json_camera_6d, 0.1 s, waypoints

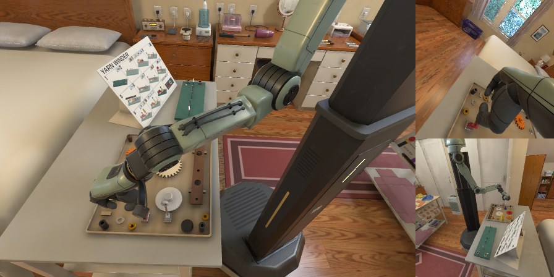R -225 181 521, -5 71 70, -99 -12 5, 9, tips 22 36 129, 24 76 131, 8 52 89, -14 49 80. Base. Camera 630, 5 -71 -70
{"arm": {"position": [-0.225, 0.181, 0.521], "rotation": [-0.116, 0.696, -0.709, -0.992, -0.117, 0.048], "gripper": 0.009, "thumb": [0.022, 0.036, 0.129], "index": [0.024, 0.076, 0.131], "middle": [0.008, 0.052, 0.089], "ring": [-0.014, 0.049, 0.080]}, "base": [0.000, 0.000, 0.000]}

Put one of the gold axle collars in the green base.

{"arm": {"position": [-0.226, 0.194, 0.534], "rotation": [-0.116, 0.694, -0.710, -0.992, -0.116, 0.049], "gripper": 0.008, "thumb": [0.022, 0.036, 0.129], "index": [0.024, 0.077, 0.131], "middle": [0.008, 0.052, 0.090], "ring": [-0.014, 0.049, 0.079]}, "base": [0.000, 0.000, 0.000]}
